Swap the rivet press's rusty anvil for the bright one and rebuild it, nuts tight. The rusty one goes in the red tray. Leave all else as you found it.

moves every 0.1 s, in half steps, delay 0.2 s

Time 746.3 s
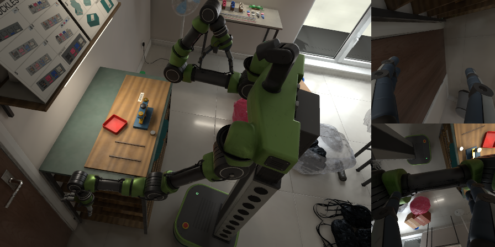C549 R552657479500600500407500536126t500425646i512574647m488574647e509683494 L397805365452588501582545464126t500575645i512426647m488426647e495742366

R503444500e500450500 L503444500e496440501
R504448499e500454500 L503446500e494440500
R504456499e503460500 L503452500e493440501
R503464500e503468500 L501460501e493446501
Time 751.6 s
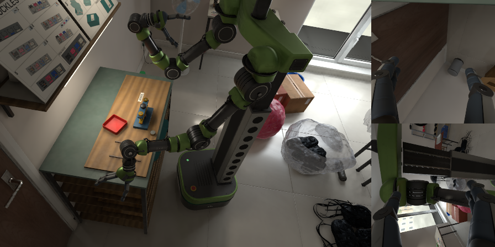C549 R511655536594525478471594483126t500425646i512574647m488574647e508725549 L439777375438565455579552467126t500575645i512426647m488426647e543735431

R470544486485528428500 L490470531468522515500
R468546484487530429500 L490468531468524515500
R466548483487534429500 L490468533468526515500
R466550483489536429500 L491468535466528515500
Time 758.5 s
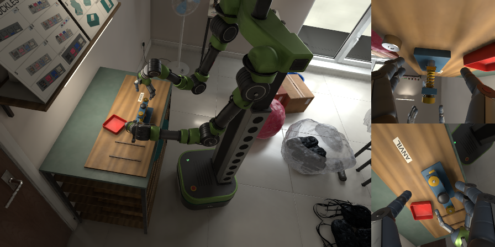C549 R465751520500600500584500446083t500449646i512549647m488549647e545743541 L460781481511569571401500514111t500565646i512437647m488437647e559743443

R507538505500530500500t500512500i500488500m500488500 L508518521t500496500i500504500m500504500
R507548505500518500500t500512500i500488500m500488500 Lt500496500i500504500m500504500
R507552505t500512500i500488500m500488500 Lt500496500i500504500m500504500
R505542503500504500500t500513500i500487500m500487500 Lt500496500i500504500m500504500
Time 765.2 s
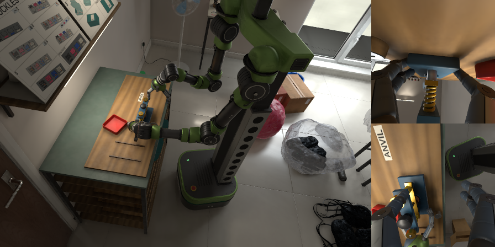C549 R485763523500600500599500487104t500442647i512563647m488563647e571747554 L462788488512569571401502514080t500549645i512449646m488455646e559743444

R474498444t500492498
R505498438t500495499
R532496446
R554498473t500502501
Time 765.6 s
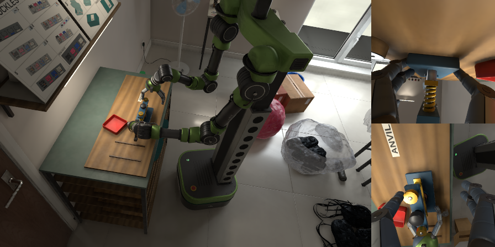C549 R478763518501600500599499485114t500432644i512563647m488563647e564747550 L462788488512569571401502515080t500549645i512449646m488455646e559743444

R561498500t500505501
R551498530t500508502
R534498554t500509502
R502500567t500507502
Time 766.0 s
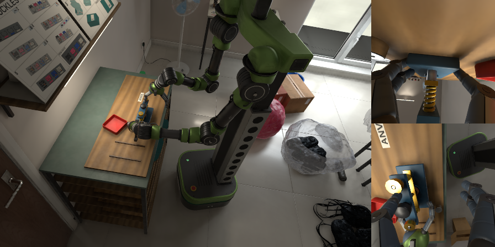C549 R485763513500600499599500488116t500430644i512563647m488563647e566747551 L462788488512569572401502514080t500549645i512449646m488455646e559743444

R473504559t500501500
R450500527t500498500
R444500495t500496499
R454498467t500494499
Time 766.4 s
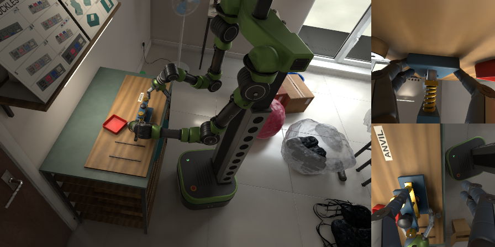C549 R485763523500600500599500487105t500441647i512563647m488563647e571747554 L462788488512569571401502515080t500549645i512449646m488455646e559743444

R474498444t500492498
R505498438
R534498446
R554498473
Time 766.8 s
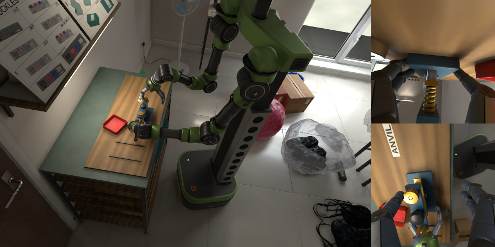C549 R478763518501600500599500485114t500432645i512563647m488563647e564747550 L462788488512569571401502515080t500549645i512449646m488455646e559743444

R561498500t500505502
R551498530t500507502
R534498554t500509503
R504500567t500506502
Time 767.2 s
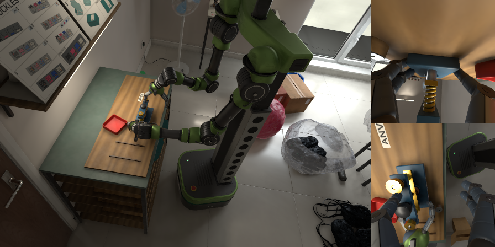C549 R484762513500600499599500488116t500430644i512563647m488563647e566747551 L462788488512569572401502514080t500549645i512449646m488455646e559743444

R474504561
R450502527t500498499
R444500495t500494499
R454500467t500493498
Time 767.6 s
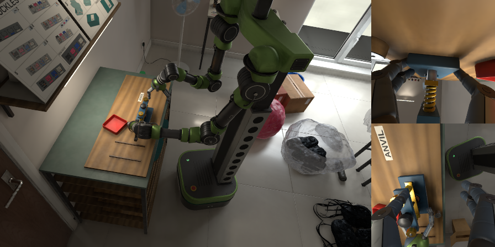C549 R485762523500600500599500487104t500442647i512563647m488563647e571747554 L462788488512569571401502514080t500549645i512449646m488455646e559743444

R474498444t500492498
R505498438t500495498
R534498446
R554498473t500501500
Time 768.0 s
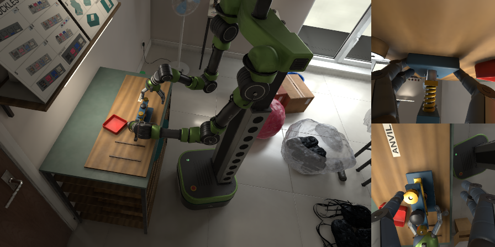C549 R478762518501600500599500485113t500433645i512563647m488563647e564747550 L462788488512569571401502515080t500549645i512449646m488455646e559743444

R560498502t500503501
R550500533t500505502
R529500553t500505502
R499500564t500502501
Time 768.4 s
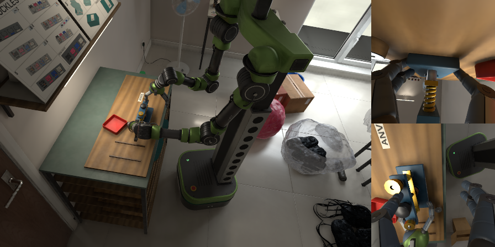C549 R485762513500600499599500487114t500432644i512563647m488563647e566747551 L462788488512569571401502514080t500549645i512449646m488455646e559743444

R470500551t500499500
R450500525t500497499
R445500499t500495499
R459500488t500496499
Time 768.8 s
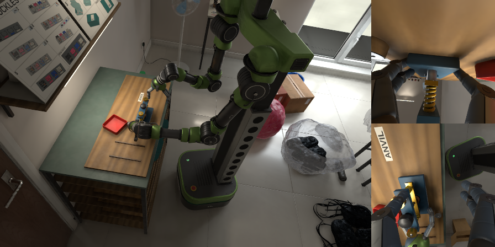C549 R485762523500600500599500486107t500439647i512563647m488563647e571747554 L462788488512569571401502514080t500549645i512449646m488455646e559743444

Rt500497499
hold
R500498498
Rt500501500
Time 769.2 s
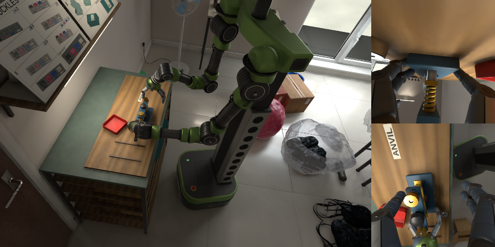C549 R478762522501600500599499486112t500434645i512563647m488563647e565747551 L462788488512569571401502514080t500549645i512449646m488455646e559743444

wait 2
R488498490
R478500482
R478500482
hold
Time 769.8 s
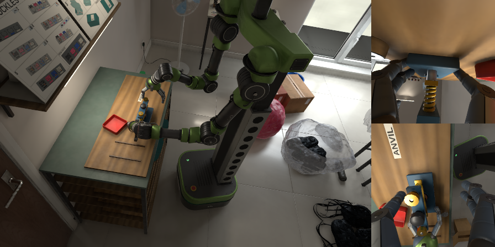C549 R478762521500600500599500486111t500435645i512563647m488563647e564747551 L462788488512569571401502514080t500549645i512449646m488455646e559743444

hold
hold
hold
R486498503t500509500i500492500m500492500
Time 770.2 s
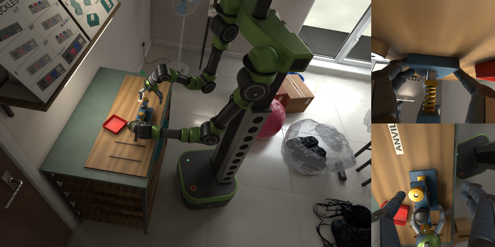C549 R475762519500600500599500486111t500435645i512563647m488563647e561747549 L462788488512569571401502514080t500549645i512449646m488455646e559743444

R470498504t500513500i500488500m500489500
R458498505t500513500i500488500m500489500
R458498505t500512500i500488500m500489500
R468498505t500513500i500488500m500489500
R480498502t500512500i500488500m500489500
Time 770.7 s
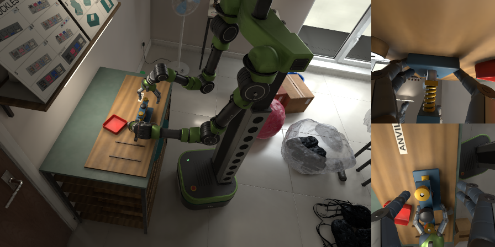C549 R471762520501600500599499486090t500446645i512553647m488553647e558747548 L462788488512569571401502514080t500549645i512449646m488455646e559743444

Rt500512500i500488500m500488500
Rt500512500i500488500m500488500
Rt500512500i500488500m500488500
Rt500512500i500488500m500488500
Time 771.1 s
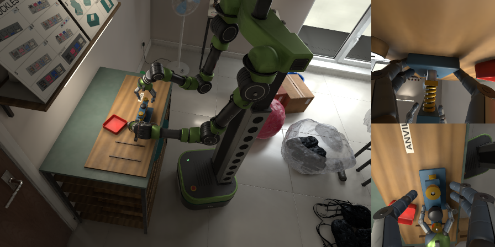C549 R466762520501600500599499486062t500461645i512539647m488540647e555746547 L462788488512569571401502514080t500549645i512449646m488455646e559743444

Rt500512500i500488500m500488500
Rt500512500i500488500m500487500
Rt500505500i500489500m500488500
Rt500501500i500494500m500494500
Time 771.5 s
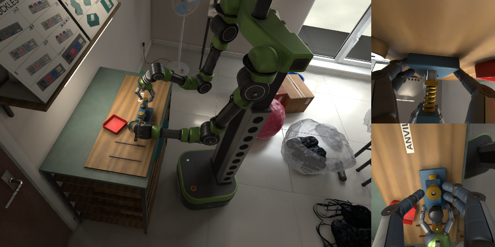C549 R466762520500600500599500486033t500476645i512525647m488526647e555746547 L462788488512569571401502514080t500549645i512449646m488455646e559743444

Rt500503499i500498499m500499499
Rt500509497i500496498m500497498
Rt500513496i500493497m500494498
Rt500513495i500491496m500492497
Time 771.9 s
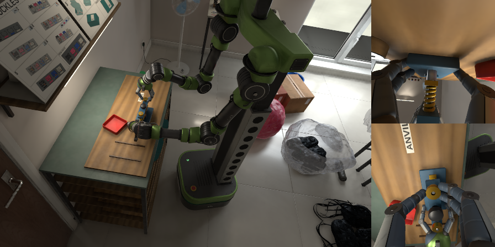C549 R466762520500600500599500486022t500479646i512519648m488518647e555746547 L462788488512569571401502514080t500549645i512449646m488455646e559743444

Rt500511496i500490497
hold
R502494500t500507498i500493498m500495498
R502484500
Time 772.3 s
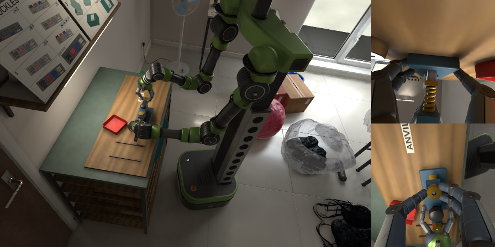C549 R466762520500600500599500486020t500481645i512519647m488518647e555746547 L462788488512569571401502514080t500549645i512449646m488455646e559743444

R502470500
R500454500
R488454500
R468468505
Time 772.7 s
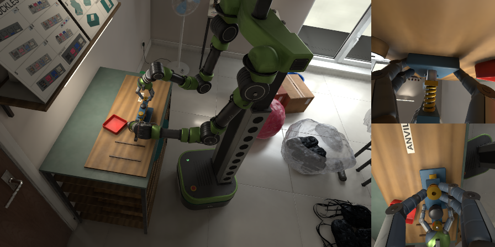C549 R466760520500600500599500486020t500481645i512519647m488518646e554746546 L462788488512569571401502514080t500549645i512449646m488455646e559743444

R448500507t500510496i500492497m500494498
R433534510t500511496i500491497m500493498
R422566510
R417588511i500490497m500492498
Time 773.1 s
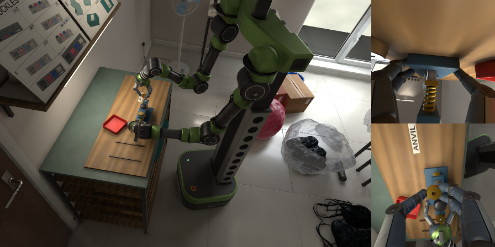C549 R462755521500600500599500486020t500481645i512519647m488518646e548744545 L462788488512569571401502514080t500549645i512449646m488455646e559743444

R418602511
R429610511
R446608507
R466596505
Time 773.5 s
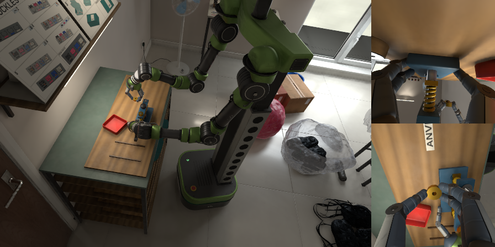C549 R448768523501600500599499486020t500482645i512519647m488518647e542743544 L462788488512569571401502514080t500549645i512449646m488455646e559743444

R484578501
R496556501
R502536500
R502518500
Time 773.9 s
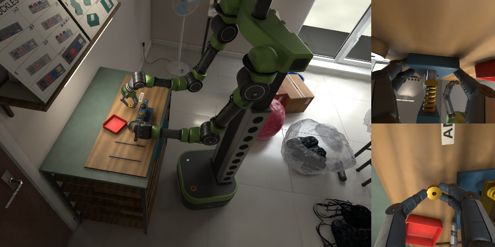C549 R440784524501600500599499486020t500482645i512519647m488518647e540742544 L462788488512569571401502514080t500549645i512449646m488455646e559743444

hold
hold
hold
hold
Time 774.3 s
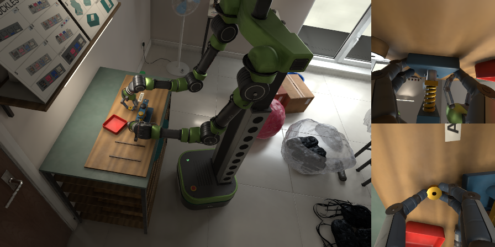C549 R440789524500600500599500486020t500482645i512519647m488518647e541742545 L462788488512569571401502514080t500549645i512449646m488455646e559743444

R502500500t500505499i500495499m500496499
R502502500t500499500i500499500m500499500
Rt500499500i500501500m500501500
R502498500t500498500i500503500m500503500
R502488500t500497500i500504500m500504500
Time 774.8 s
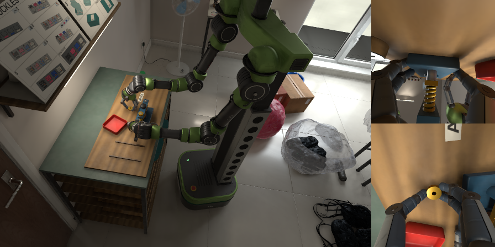C549 R440790524500600500599500486022t500480645i512520647m488519647e541742545 L462788488512569571401502514080t500549645i512449646m488455646e559743444

R502472500t500492500i500508500m500509500
R503448495t500484500i500515500m500516500
R506426491500502500500t500485500i500514500m500515500 Lt500457491m500533493
R512406481500514500500
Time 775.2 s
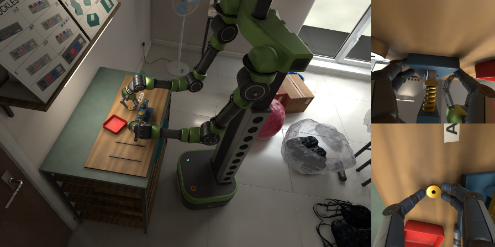C549 R440787524500600500599500486034t500474646i512526647m488525647e541742545 L462788488512569571401502514080t500549645i512449646m488455646e559743444

R521394471500526500500i500504499
R525388462500536500500
R530390457500540500500
R531402455502542500500
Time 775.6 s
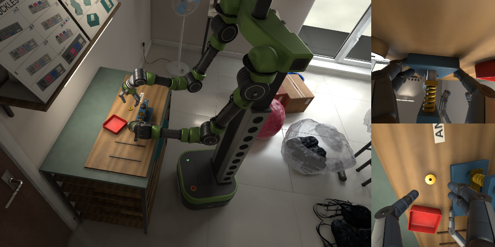C549 R442772521500600500597500477058t500462646i512537647m488537647e539742543 L462788488511569571401502514080t500549645i512449646m488455646e559743444

R531420453502538500500
R529442455500534498500
R531462455500530498500
R538472445500532500500
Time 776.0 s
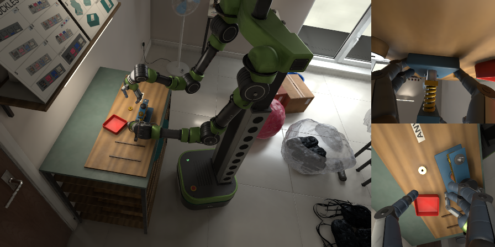C549 R447756513500600500590500456059t500461646i512537646m488538647e535739538 L462788488511569571401502514080t500549645i512449646m488455646e559743444

R547476431500534500500
R555480419500536500500
R556486417500536500500
R549500431502534500500
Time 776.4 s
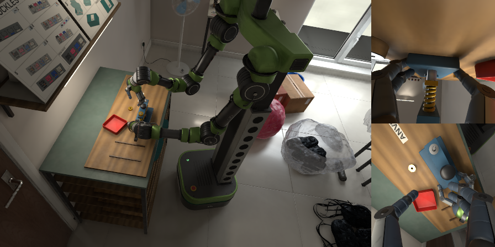C549 R454751503500600500580500440059t500461646i512537646m488538647e533738532 L462788488511569571401502514080t500549645i512449646m488455646e559743444

R538514447502530498500
R524524468500524498500
R511526485500518500500
R505520497500512500500
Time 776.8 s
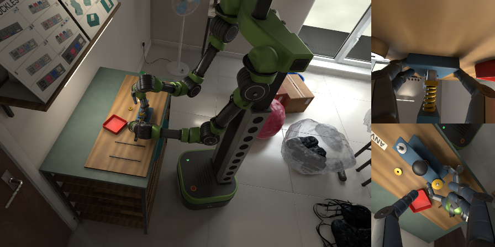C549 R461752492500600500567500425059t500461645i512537646m488538647e534736526 L462788488511569571401502514080t500549645i512449646m488455646e559743444

hold
hold
hold
hold
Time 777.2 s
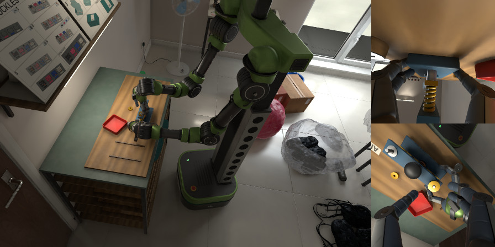C549 R462755491500600501561500421059t500461646i512537646m488538647e535736525 L462788488511569571401502514080t500549645i512449646m488455646e559743444

R500508500t500505500i500495500m500495500
R500518500
R500532500t500505500i500495500m500495500
R500540500t500505500i500495500m500494500
R500540500t500505500i500495500m500494500
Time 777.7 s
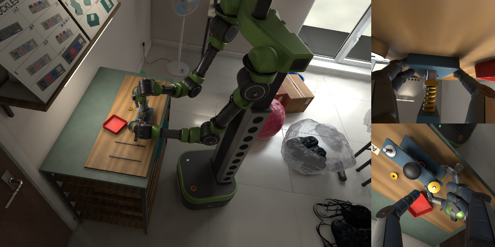C549 R462757491500600500561500421051t500465646i512533646m488534647e535736525 L462788488511569571401502514080t500549645i512449646m488455646e559743444

R502532502t500505500i500495500m500494499
R502520502t500505500i500495500m500494499
Rt500505500i500495500m500494500
Rt500505500i500495500
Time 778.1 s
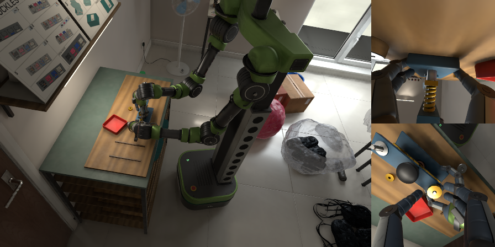C549 R462763491500600501561500421040t500471646i512528646m488528647e536737527 L462788488511569571401502514080t500549645i512449646m488455646e559743444

Rt500505500i500495500m500495500
Rt500505500i500495500m500495500
Rt500505500i500495500m500495500
Rt500505500i500495500m500499500
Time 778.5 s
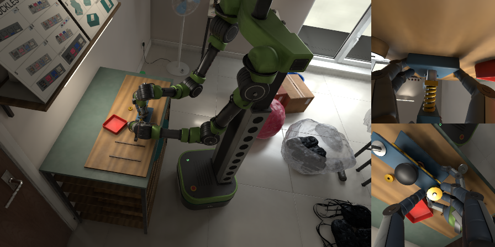C549 R462764491500600500561500421028t500477646i512522646m488522647e537738527 L462788488511569571401502514080t500549645i512449646m488455646e559743444

Rt500503500i500501500
Rt500507497i500495498m500493498
R500500500500496500500t500513494i500490496m500487496
R500498498500472500500i500489497
R500498498498444500500t500512495i500489497
R502498498498414500500
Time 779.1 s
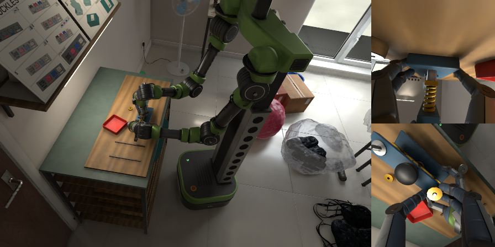C549 R462764491501600501563500422021t500482645i512520646m488519647e537738527 L462788488511569571401502514080t500549645i512449646m488455646e559743444

R502498498498392500500t500513495i500489496
R502498498500380500500t500514495m500488496
R502498498500378502500t500515494i500488496
R502498498498388502500t500517493i500487495m500486495
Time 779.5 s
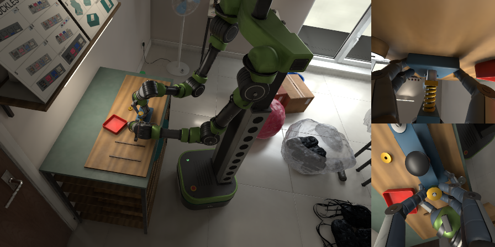C549 R462764491501600500592499461021t500481645i512519646m488519647e541740531 L462788488511569571401502514080t500549645i512449646m488455646e559743444

R504498497498404502500t500518492i500486495m500485494
R504498497498436500500
Rt500518493
hold
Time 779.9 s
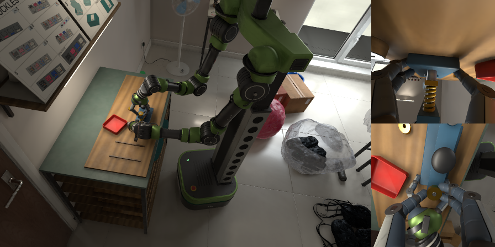C549 R462764490500600501597499522020t500481645i512519646m488518646e545743537 L462788488511569571401502514080t500549645i512449646m488455646e559743444

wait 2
R502498500
Rt500509497i500493498m500493498
R502500500t500499500i500499500m500499500
Rt500499500i500501500m500501500
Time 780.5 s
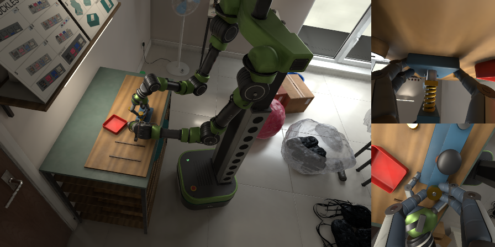C549 R462764490501600500595499531020t500481645i512519646m488518646e546743538 L462788488511569571401502514080t500549645i512449646m488455646e559743444

R502498500t500498500i500503500m500503500
R506498499500508500500t500497500i500504500m500504500
R514498497500522500500t500492500i500508500m500509500
R524498497500540502500t500483500i500515500m500516500
R530498498500552502500t500477500i500522500m500522500
R532498497500556502500t500474500i500526500m500526500
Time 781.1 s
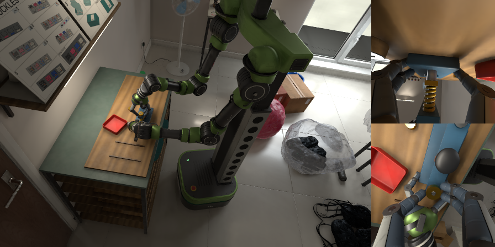C549 R463764490501600500596499527031t500476645i512524646m488523647e546743538 L462788488511569571401502514080t500549645i512449646m488455646e559743444

R535498499500554500500t500473500i500528500m500527500
R530498498500542500500t500481500i500520500m500520499
R522498499t500489500m500512499
R514500499
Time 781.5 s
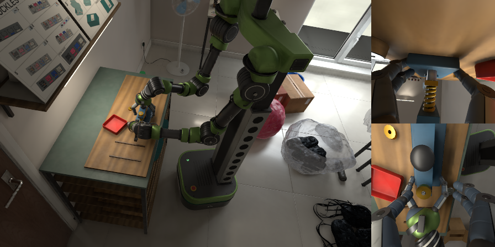C549 R468764490500600500600500497089t500446646i512552647m488552648e548743537 L462788488511569571401502514080t500549645i512449646m488455646e559743444

R508500500
hold
hold
hold
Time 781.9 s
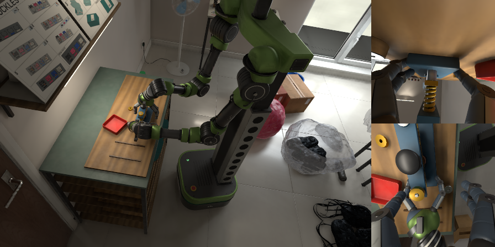C549 R470764489500600500599500486111t500435646i512563647m488563647e549744537 L462788488511569571401502514080t500549645i512449646m488455646e559743444

R512500487
R523500475
R537500464
R548498464
R557498480
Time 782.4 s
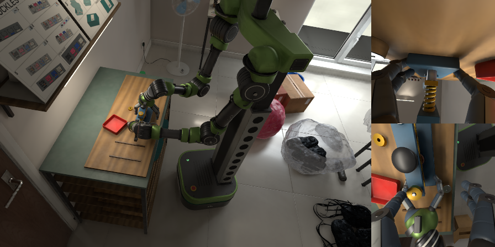C549 R472764488500600500599500486111t500435646i512563647m488563647e550744536 L462788488511569571401502514080t500549645i512449646m488455646e559743444

R560498504
R550498533t500505501
R530500555t500505501
R497500566
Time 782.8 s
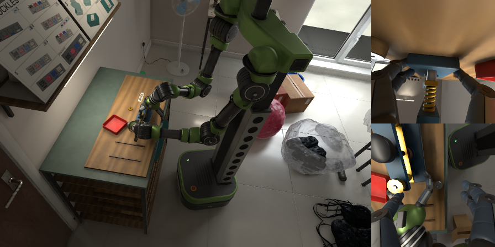C549 R480763483500600500599500487114t500432645i512563647m488563647e553744537 L462788488511569571401502514080t500549645i512449646m488455646e559743444

R471502555
R448500527
R443500500t500493499
R453500469t500492498
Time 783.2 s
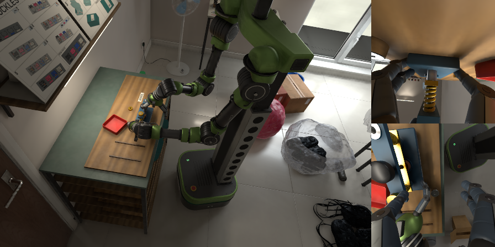C549 R482763492500600500599500487104t500442647i512563647m488564647e557746541 L462788488511569571401501514080t500549645i512449646m488455646e559743444

R471498447500500500500t500491498
R501498438t500495499
R532496446
R552498473t500502501
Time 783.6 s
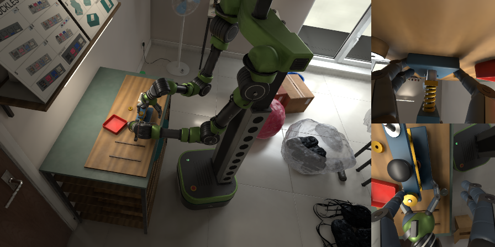C549 R474764490500600500599500485114t500433645i512563647m488563647e551744538 L462788488512569571401502514080t500549645i512449646m488455646e559743444

R558498502t500504501
R548498533t500507502
R530500555t500508502
R500500567t500507501
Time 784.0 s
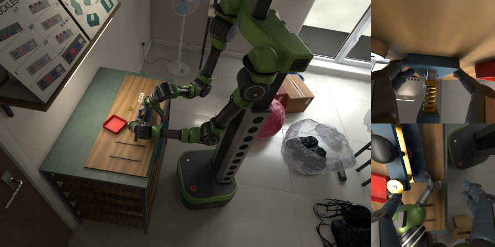C549 R480763483500600500599500487118t500428644i512563647m488564647e553744536 L462788488511569571401502514080t500549645i512449646m488455646e560743444

R472504561t500501500
R449500531t500498500
R441500500t500495499
R452498467t500493499
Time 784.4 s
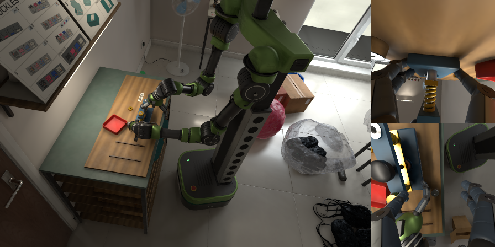C549 R482763492500600500599500487104t500442646i512563647m488564647e557746541 L462788488511569571401501514080t500549645i512449646m488455646e559743444

R471498447t500492498
R503498438t500495499
R532498448
R552496473
